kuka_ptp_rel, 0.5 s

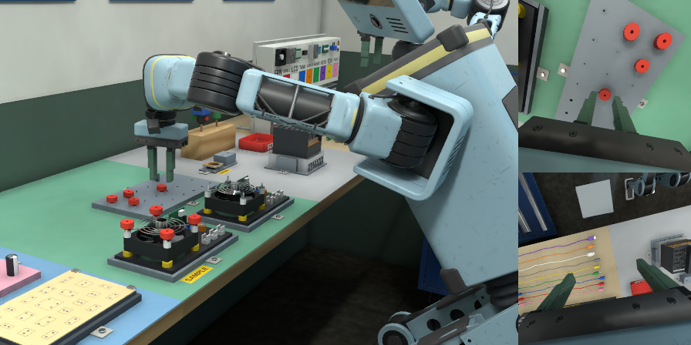R joints 45 126 4 102 128 -96 12, 376 -480 273, 0 0 -100, 0 100 0, 110. L joints 140 29 -113 74 -72 79 142, 629 210 50, 0 0 -100, 98 20 0, 29. Torso joints 297. Base. Camera -185 1335 470, 43 -86 -28, -89 -46 4

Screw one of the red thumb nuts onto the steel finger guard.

L: PTP_REL {A1 -0.91, A2 0.07, A3 -0.28, A4 0.49, A5 -0.62, A6 -1.08, A7 0.44}
